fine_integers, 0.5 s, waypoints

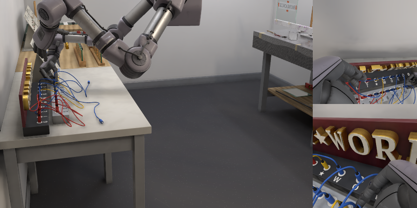R 588 -192 90, -45 53 -72, 88 38 -27, 0, tips 12 36 124, 21 56 127, 5 45 65, -12 42 58, -28 39 52. L 498 250 369, -33 -83 -46, -84 3 55, 96, tips 15 12 123, 26 -105 124, 5 -106 125, -16 -106 122, -40 -102 103. Base. Camera 244 1759 648, -8 -94 -34, -100 9 0
58796,-19200,9005,-14116,-19268,-2250,0,1169,3553,12376,2122,5643,12654,500,4453,6497,-1165,4194,5750,-2757,3942,5206,49755,24980,36853,16544,-12326,3289,9600,1505,1200,12308,2592,-10545,12443,500,-10622,12529,-1612,-10635,12168,-3973,-10205,10317,0,0,0

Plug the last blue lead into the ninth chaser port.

58728,-18661,7590,-14183,-19349,-2250,0,1570,3953,12276,2122,4943,12355,500,4403,6656,-1165,4194,5900,-2757,3942,5306,49756,25001,36841,16544,-12327,3290,9600,1500,1195,12310,2592,-10541,12444,500,-10617,12530,-1612,-10634,12168,-3972,-10201,10319,0,5,0
